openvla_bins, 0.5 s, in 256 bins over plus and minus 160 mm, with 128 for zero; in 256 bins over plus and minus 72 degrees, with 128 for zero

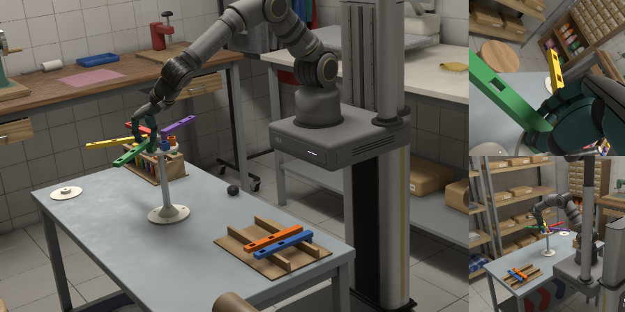R -229 -38 1677, 6 92 38, -90 -12 43, 18, tips 13 23 105, 18 54 106, 4 54 105. Base. Camera 775, -9 -93 -35

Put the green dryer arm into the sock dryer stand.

134 82 106 128 130 129 88 128 123 128 128 132 128 128 132 128 128 128 128
